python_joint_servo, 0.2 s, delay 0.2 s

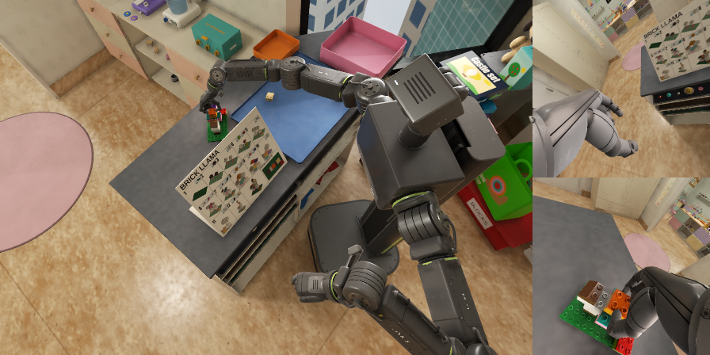R joints 70 50 -67 35 95 -58 -14, 619 -494 108, -14 21 -97, 98 -7 -16, 16, tips 14 19 90, 14 58 91, 6 37 56, -8 35 50, -18 34 45. L joints 134 90 -102 134 94 -81 31, 380 300 361, 0 0 -100, -97 26 0, 30, tips 13 -10 104, 12 -69 105, 5 -37 63, -8 -34 55, -17 -32 50. Torso joints 720. Base. Camera 454 389 1157, -2 -45 -89, -99 15 -6
right.servo_j([1.213, 0.867, -1.178, 0.604, 1.660, -1.018, -0.249])
right.gripper.move(0.016)
right.move_thumb(0.014, 0.019, 0.090)
right.move_index(0.014, 0.058, 0.091)
right.move_middle(0.006, 0.037, 0.056)
right.move_ring(-0.008, 0.035, 0.050)
right.move_little(-0.018, 0.034, 0.045)
left.servo_j([2.335, 1.575, -1.773, 2.337, 1.640, -1.415, 0.545])
left.gripper.move(0.030)
left.move_thumb(0.013, -0.010, 0.104)
left.move_index(0.012, -0.069, 0.105)
left.move_middle(0.005, -0.037, 0.063)
left.move_ring(-0.008, -0.034, 0.055)
left.move_little(-0.017, -0.032, 0.050)
torso.move(0.720)
base.move(0.000, 0.000, 0.000)

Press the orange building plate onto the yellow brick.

right.servo_j([1.207, 0.848, -1.174, 0.569, 1.664, -1.013, -0.272])
right.gripper.move(0.001)
right.move_thumb(0.013, 0.023, 0.088)
right.move_index(0.015, 0.052, 0.091)
right.move_middle(0.006, 0.037, 0.053)
right.move_ring(-0.008, 0.036, 0.048)
right.move_little(-0.018, 0.035, 0.043)
left.servo_j([2.333, 1.567, -1.775, 2.332, 1.639, -1.412, 0.547])
left.move_thumb(0.012, -0.010, 0.105)
left.move_ring(-0.008, -0.034, 0.054)
